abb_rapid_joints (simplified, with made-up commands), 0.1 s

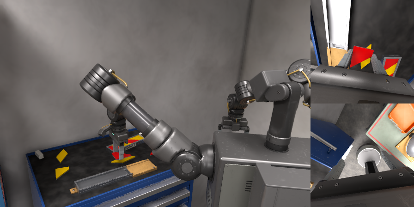R joints 134 -10 -128 92 -41 42 -164, 488 31 1055, 0 0 -100, 0 -100 0, 110. L joints -7 129 -14 118 -53 23 70, 348 559 1020, 1 1 -100, 80 59 1, 55. Torso joints 705. Base. Camera -678 300 1657, 93 9 -35, 11 -99 3
T_ROB_R: MoveAbsJ [134.2,-10.5,-128.1,92.2,-40.6,41.7,-163.7], v10, fine, tool0;
T_ROB_R: g_MoveTo 110.0;
T_ROB_L: MoveAbsJ [-7.0,128.7,-13.6,117.7,-52.6,23.4,70.1], v10, fine, tool0;
T_ROB_L: g_MoveTo 55.1;
Set_torso [705.0];
Set_base [0.0,0.0,0.0];

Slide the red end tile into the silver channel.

T_ROB_R: MoveAbsJ [134.1,-10.5,-128.2,92.1,-40.6,41.7,-163.7], v10, fine, tool0;
T_ROB_L: MoveAbsJ [-4.8,128.8,-11.0,129.7,-52.7,19.3,82.4], v500, fine, tool0;
T_ROB_L: g_MoveTo 52.0;
Set_base [-0.1,0.0,0.0];
